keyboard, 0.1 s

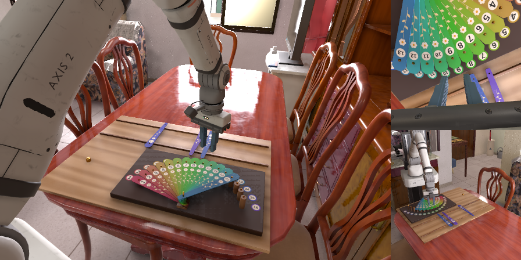R 54 411 603, 0 100 0, -80 0 60, 27. Base. Camera 513, 2 51 86, 100 -3 0

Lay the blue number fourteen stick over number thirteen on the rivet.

> d1 f3 w25 q4
